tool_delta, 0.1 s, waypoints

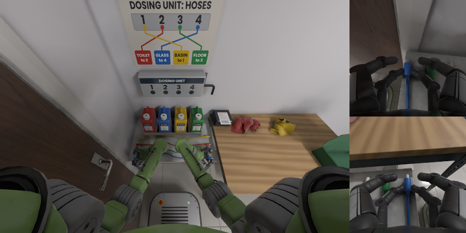R 243 811 275, 80 60 -5, -6 0 -100, 37, tips 18 -27 131, 18 27 131, -18 13 144, -18 -15 145. L -274 811 268, -76 64 -8, -10 0 100, 37, tips 18 27 131, 18 -26 131, -18 -14 145, -18 14 145. Base. Head 0 52. Camera 838, 0 79 62, 100 0 0

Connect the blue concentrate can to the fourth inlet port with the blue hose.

R493501505501499499501t500499500i500499500m500483493r500517493 L493499506499499501499t500499500i500500500m500518492r500483492 B500500500 E504499
